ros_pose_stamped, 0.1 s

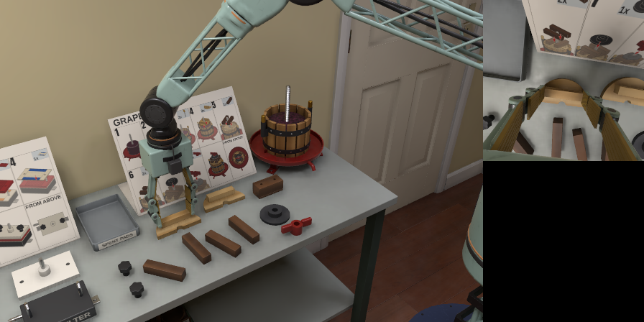R 609 746 808, -1 0 -100, 1 -100 0, 88. Base. Camera -413 1122 1680, 72 -43 -55, -52 -85 -2
pose: {position: {x: 0.6089, y: 0.7457, z: 0.8076}, orientation: {x: -1.000, y: -0.004, z: 0.003, w: 0.000}}
gripper: {position: 0.0885}
base: {forward: 0.0000, left: 0.0000, turn_left: 0.000}

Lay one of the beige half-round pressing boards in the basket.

pose: {position: {x: 0.6089, y: 0.7457, z: 0.8146}, orientation: {x: -1.000, y: -0.004, z: 0.002, w: 0.001}}
gripper: {position: 0.0777}
base: {forward: 0.0000, left: 0.0001, turn_left: 0.000}
